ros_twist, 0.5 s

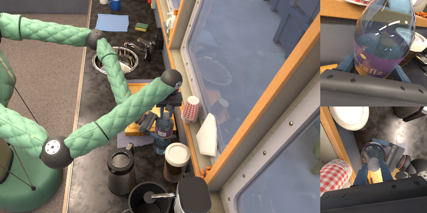R 954 -321 281, -1 0 -100, -100 -3 1, 31. L 958 -325 144, 83 -45 -34, -47 -88 1, 82. Camera 765 -1111 1199, 13 67 -73, 99 -12 7

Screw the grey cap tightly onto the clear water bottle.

right_twist: {linear: {x: -0.001, y: 0.000, z: -0.001}, angular: {x: -0.01, y: -0.01, z: -0.64}}
right_gripper: {position: 0.021}
left_twist: {linear: {x: 0.000, y: 0.000, z: 0.000}, angular: {x: 0.00, y: 0.00, z: 0.00}}
left_gripper: {position: 0.072}
